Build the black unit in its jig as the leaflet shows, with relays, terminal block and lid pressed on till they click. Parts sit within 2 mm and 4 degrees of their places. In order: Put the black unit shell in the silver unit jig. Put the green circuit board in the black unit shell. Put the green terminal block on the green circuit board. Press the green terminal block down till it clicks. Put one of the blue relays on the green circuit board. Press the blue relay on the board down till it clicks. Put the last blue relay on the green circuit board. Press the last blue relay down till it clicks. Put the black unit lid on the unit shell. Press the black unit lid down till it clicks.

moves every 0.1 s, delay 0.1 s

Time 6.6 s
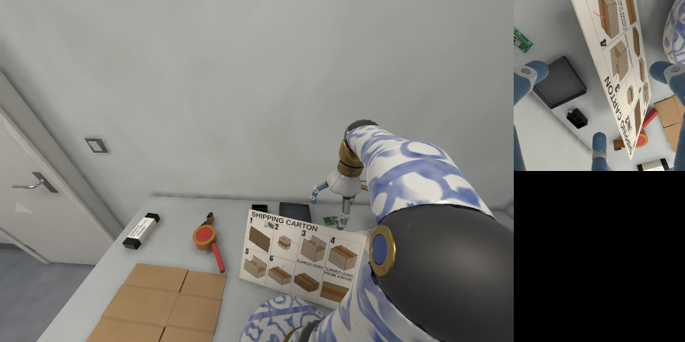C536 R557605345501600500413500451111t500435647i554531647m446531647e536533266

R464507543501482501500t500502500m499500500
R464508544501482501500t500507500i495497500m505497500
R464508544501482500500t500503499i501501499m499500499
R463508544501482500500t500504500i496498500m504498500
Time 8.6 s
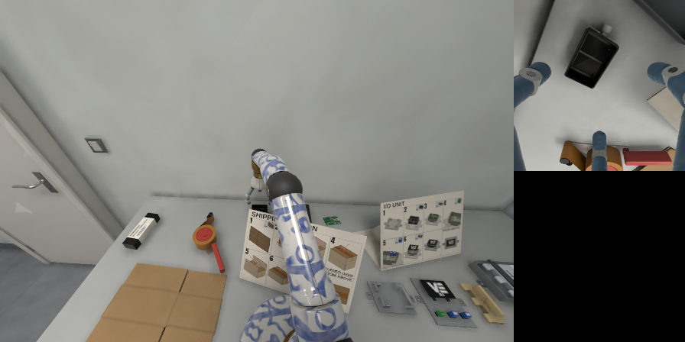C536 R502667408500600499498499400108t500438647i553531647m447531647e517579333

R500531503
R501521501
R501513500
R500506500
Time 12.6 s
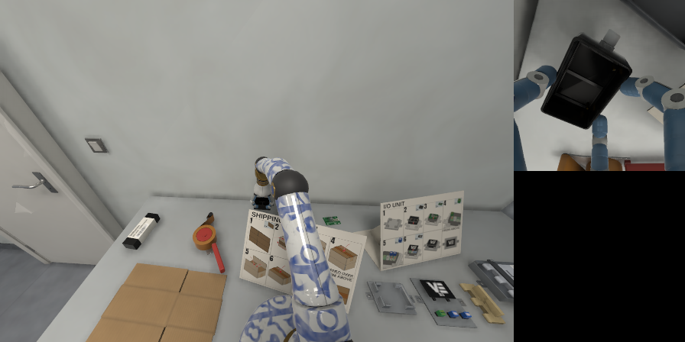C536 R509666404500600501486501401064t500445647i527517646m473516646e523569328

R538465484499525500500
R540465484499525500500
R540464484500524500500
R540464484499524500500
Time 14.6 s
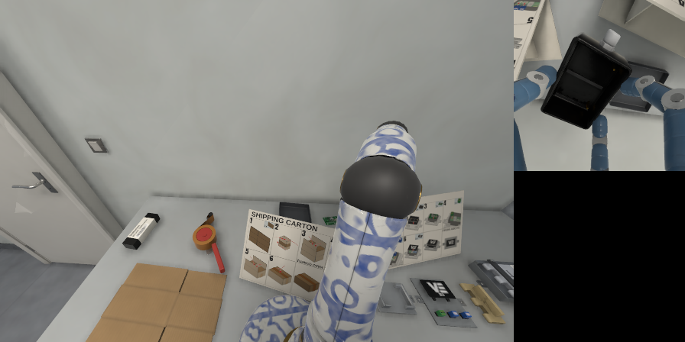C536 R597612357500600501413499549064t500445647i527517646m473516646e546541293

R536504467499528500500
R534510467499528500500
R531518465500526500500
R527526463500524499500e505500499
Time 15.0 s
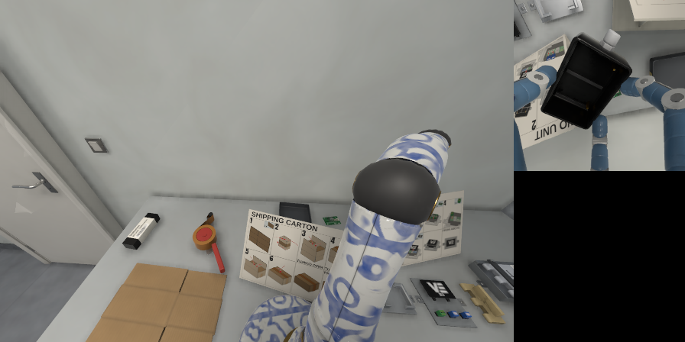C536 R612614343499600501440499580064t500445647i527517646m473516646e550541291

R522532463500523499500
R517536465499523500500
R516539466499523500500
R515541467500524499500
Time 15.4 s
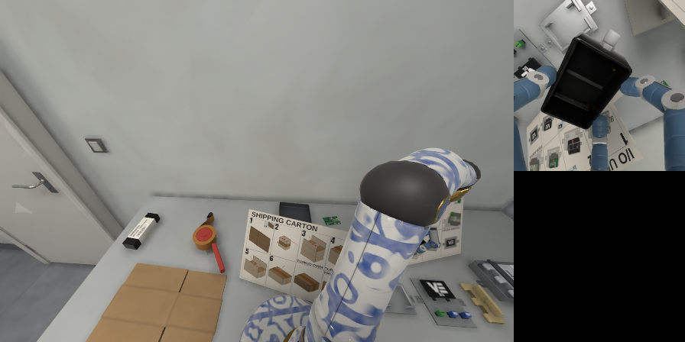C536 R622629328499600501471499596064t500445647i527517646m473516646e553542292

R514543470500524499500
R512545473500522500500
R510548479500514500500
R507550485
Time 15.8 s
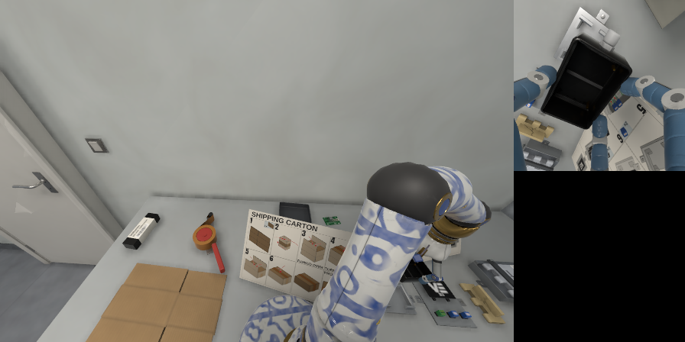C536 R628648315500600501503499600064t500445647i527517646m473516646e560546297

R503548492
R501543497e516517516
R500536500
R499529501
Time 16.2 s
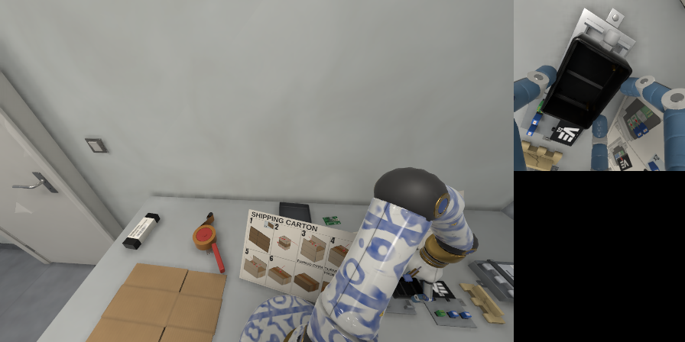C536 R629668312500600501505499600064t500445647i527517646m473516646e567554303

R500519501
R500511501
R500505500
hold
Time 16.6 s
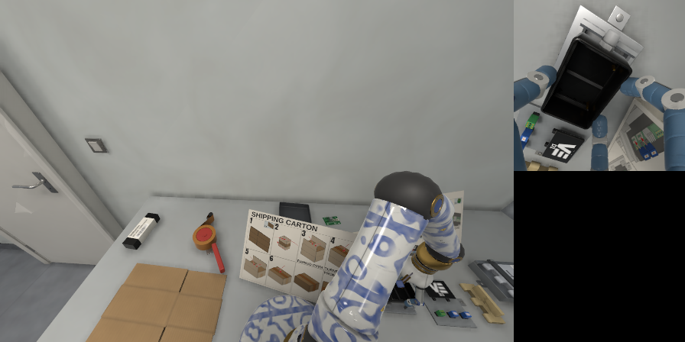C536 R629675312500600501505499600064t500445647i527517646m473516646e570556305

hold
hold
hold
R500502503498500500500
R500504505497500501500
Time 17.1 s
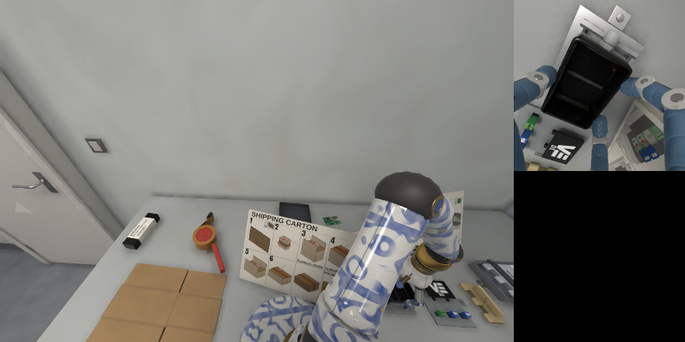C536 R629675312500600501505499600064t500445647i527517646m473516646e570557306

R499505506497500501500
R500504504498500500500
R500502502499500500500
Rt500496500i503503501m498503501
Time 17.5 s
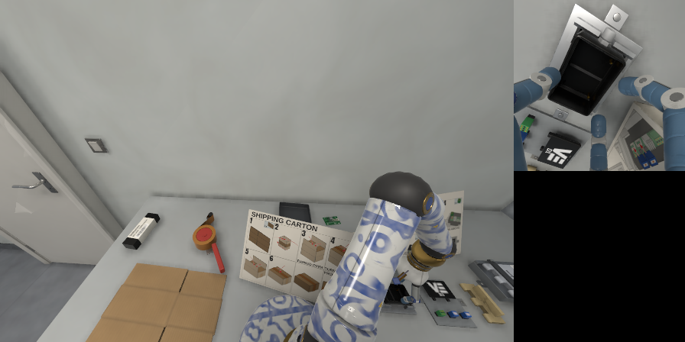C536 R629677314499600497505503600058t500451647i527514646m472514646e570559308

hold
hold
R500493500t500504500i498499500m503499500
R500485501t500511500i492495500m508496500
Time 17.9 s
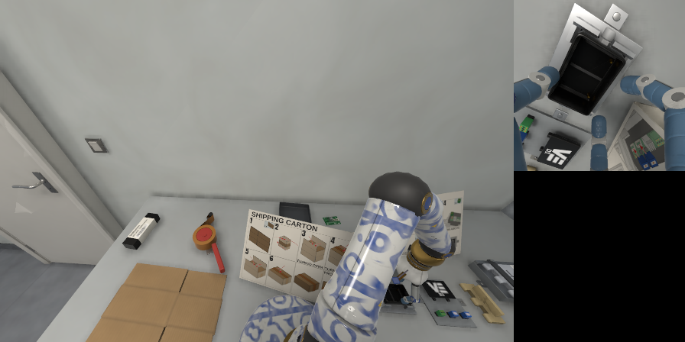C536 R629677314499600497505503600065t500446647i529517647m471517647e570558308

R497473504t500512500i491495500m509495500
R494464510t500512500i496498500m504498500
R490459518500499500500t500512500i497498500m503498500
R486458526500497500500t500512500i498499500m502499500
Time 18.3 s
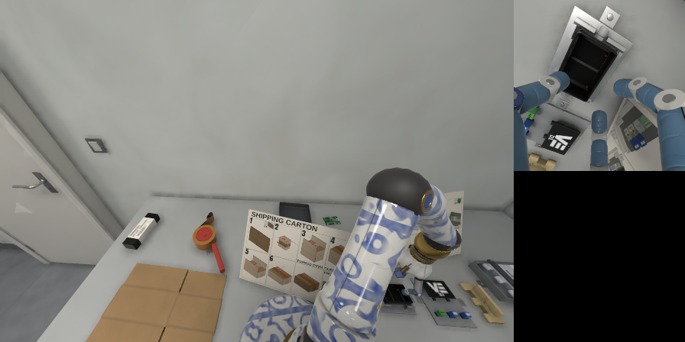C536 R627665317500600497505503600044t500461647i522513647m478513647e562552305

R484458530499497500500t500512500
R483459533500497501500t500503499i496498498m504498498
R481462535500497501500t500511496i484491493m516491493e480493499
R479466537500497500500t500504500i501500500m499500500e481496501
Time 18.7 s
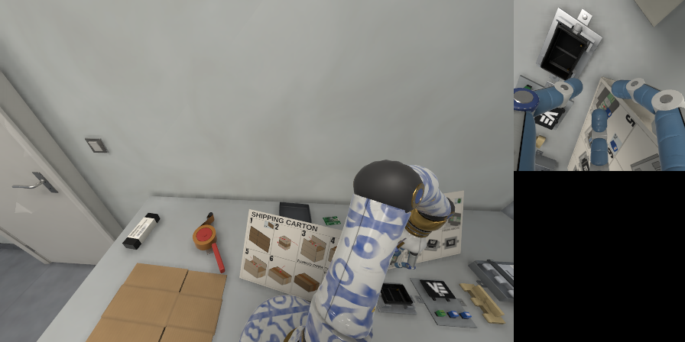C536 R620647330500600497500503600031t500472646i518511646m482511646e553547302

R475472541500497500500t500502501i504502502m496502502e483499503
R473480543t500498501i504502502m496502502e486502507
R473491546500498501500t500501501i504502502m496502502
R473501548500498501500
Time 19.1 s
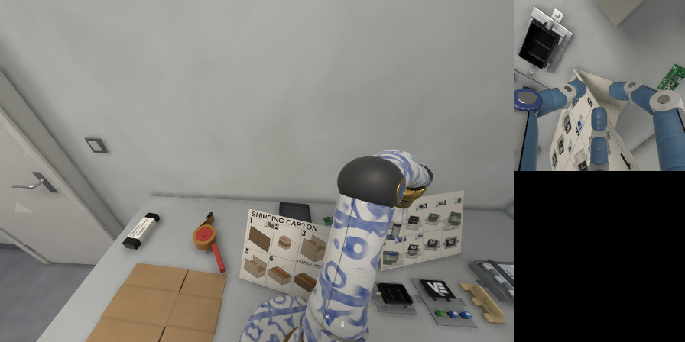C536 R610636347500600497497503600027t500476646i517510646m483510646e546548305

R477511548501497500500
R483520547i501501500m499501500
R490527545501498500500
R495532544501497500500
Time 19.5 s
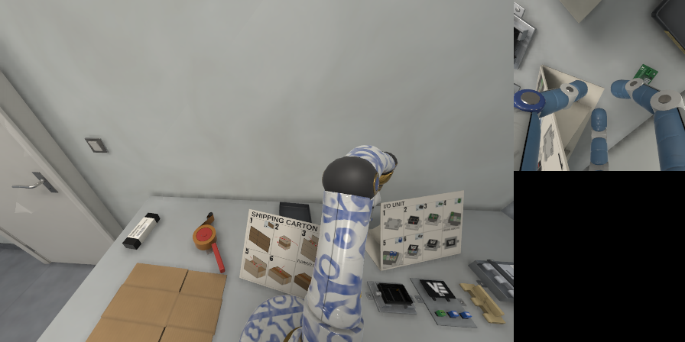C536 R601642367500600497494503600030t500477647i520511647m480511647e545556316

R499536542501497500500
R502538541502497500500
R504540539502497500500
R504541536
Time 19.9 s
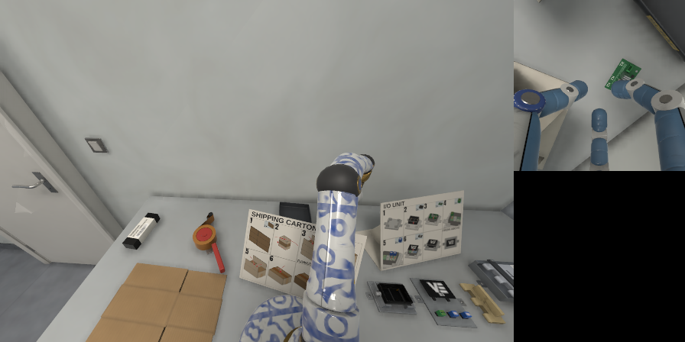C536 R600657385500600497489503599030t500477647i520511647m480511647e551572328

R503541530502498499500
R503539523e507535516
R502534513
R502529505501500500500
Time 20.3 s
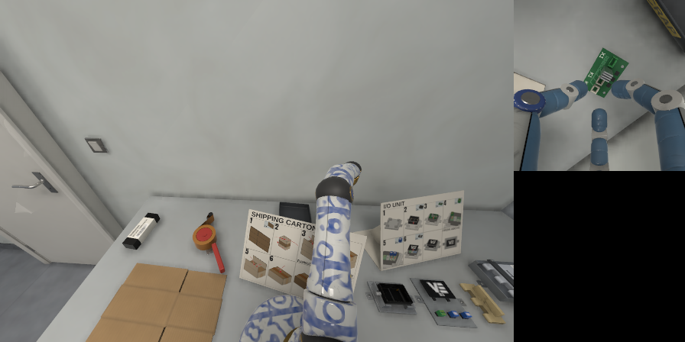C536 R600674397500600498487502599030t500477647i520511647m480511647e554587336

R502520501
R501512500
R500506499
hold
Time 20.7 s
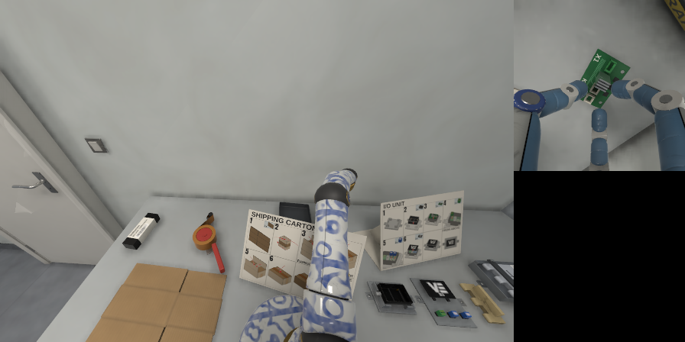C536 R601682397500600498487502599030t500477647i520511647m480511647e555590337

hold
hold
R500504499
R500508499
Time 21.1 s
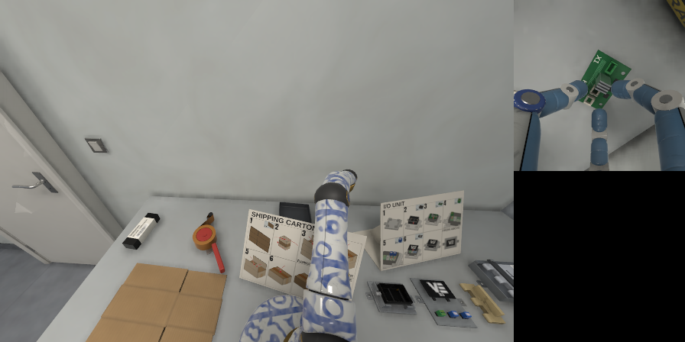C536 R601683397500600499487501599030t500477647i520511647m480511647e555590337

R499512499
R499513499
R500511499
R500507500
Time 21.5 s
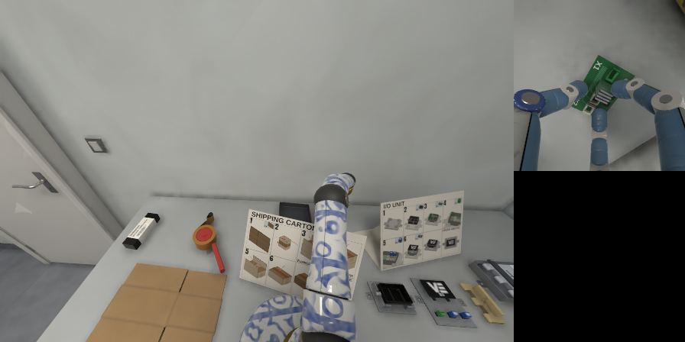C536 R601688396500600499487501599030t500477647i520511647m480511647e555593337

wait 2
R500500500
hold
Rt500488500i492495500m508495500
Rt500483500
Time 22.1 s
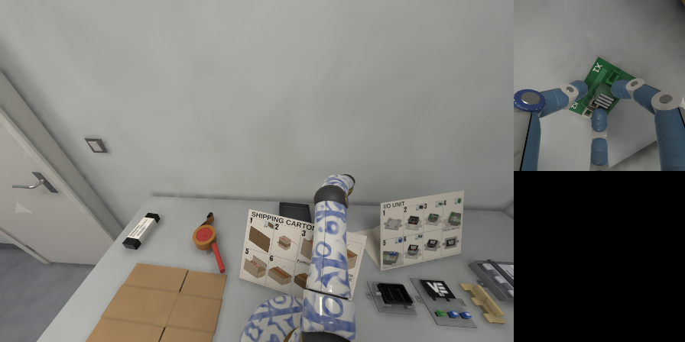C536 R600689397500600499487501599030t500477647i520511647m480511647e555593337

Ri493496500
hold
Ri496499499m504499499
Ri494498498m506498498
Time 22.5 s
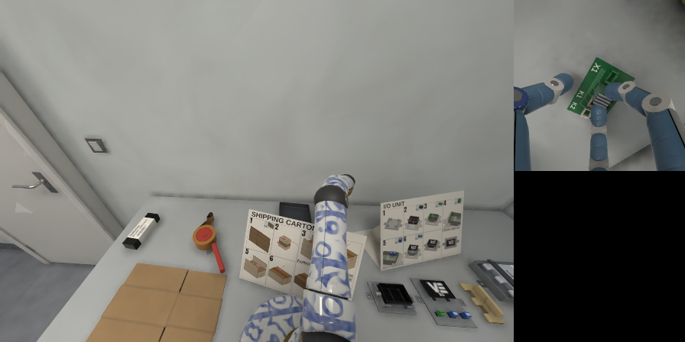C536 R600689397500600499487501599031t500460647i513507647m487507647e555593337

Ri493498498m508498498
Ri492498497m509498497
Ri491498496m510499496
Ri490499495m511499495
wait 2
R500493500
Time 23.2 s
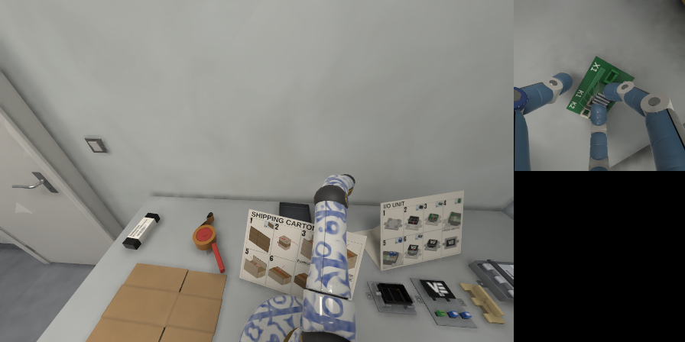C536 R600689397500600499487501599029t500460647i513506647m488506647e555593337

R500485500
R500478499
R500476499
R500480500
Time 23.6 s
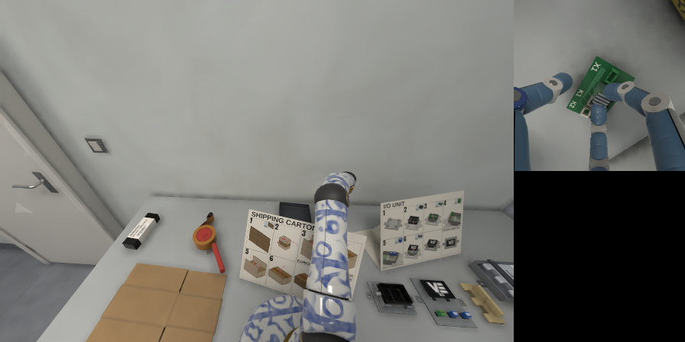C536 R600682396500600499487501599029t500460647i513506647m488506647e555589336

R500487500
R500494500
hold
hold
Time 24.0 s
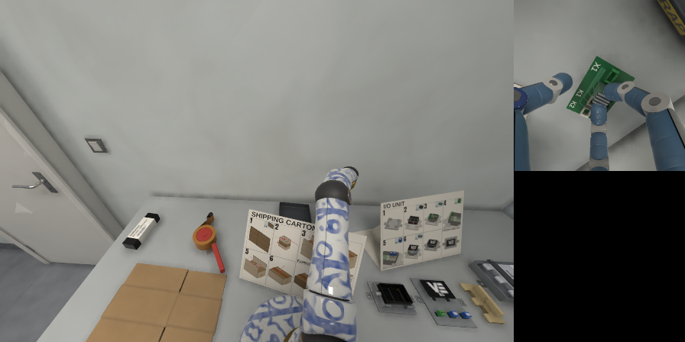C536 R600678397500600499487501599029t500460647i513506647m488506647e554587335

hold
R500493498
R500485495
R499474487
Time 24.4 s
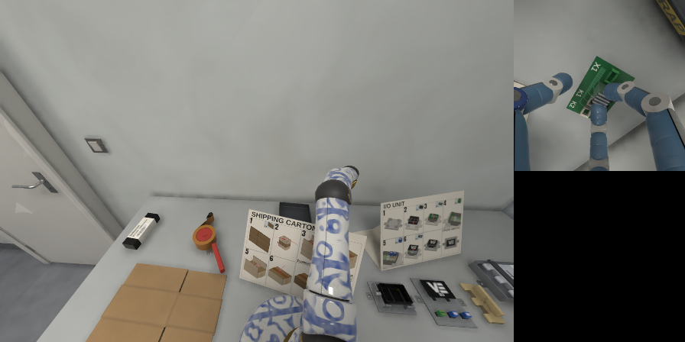C536 R600675396500600499487501599029t500460647i513506647m488506647e554585335

R498466478499501500500e488469488
R498458471498502501500e487464483
R497455468498502501500e488463479
R497454466498502501500e490463476
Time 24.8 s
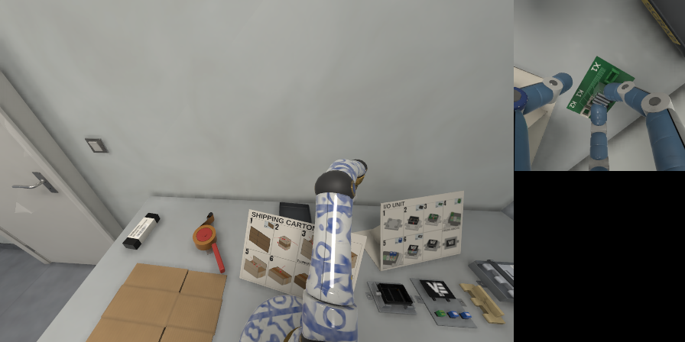C536 R600658385500600498489502599029t500460647i513506647m488506647e549570327

R498454465498502501500e491466474
R499455464498502502500e492469474
R502456462497502502500
R506460459497503502500
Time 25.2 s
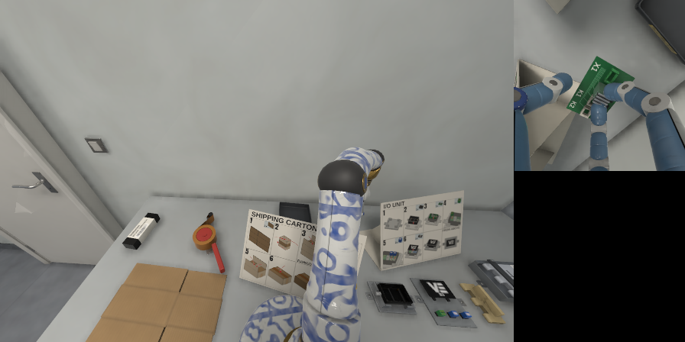C536 R600639370498600496492503600029t500460647i513506647m488506647e545556316

R512466456
R519477453498502501500
R525488452497502501500
R528500452497502501500
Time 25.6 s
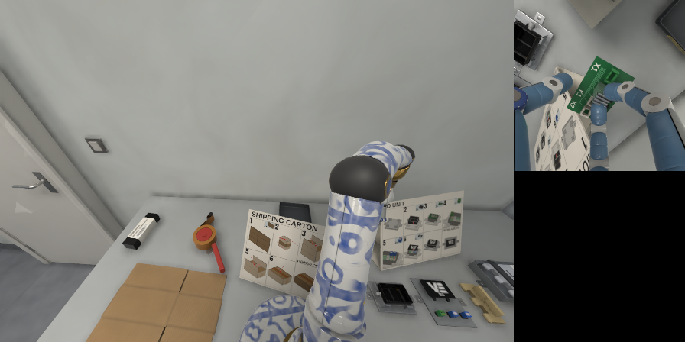C536 R607629351497600494495505600029t500460647i513506647m488506647e547548305

R528511453498502501500
R524521455498503501500
R521528457498503501500
R518534459498503501500
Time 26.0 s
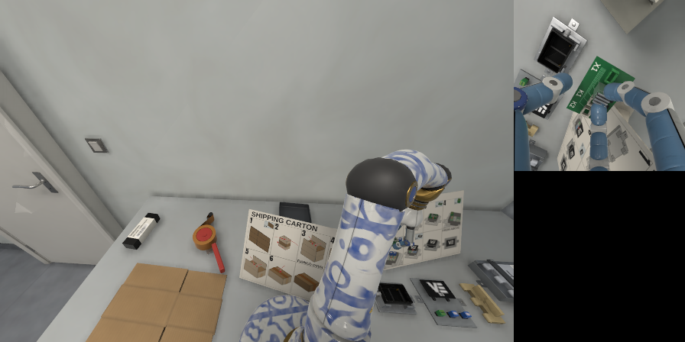C536 R618637332495600492499508600029t500460647i513506647m488506647e553547301

R516537460498503501500e515508506
R514539462498503501500
R512541466498503501500
R510541471498502500500
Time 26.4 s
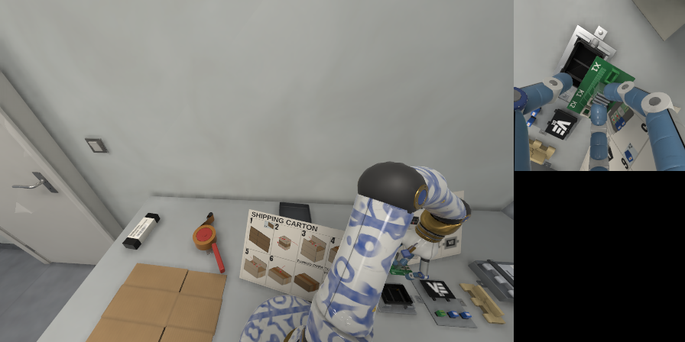C536 R624654315492599490503510599029t500460647i513506647m488506647e561551304

R508540478
R504535487499501500500
R502529494
R500520499
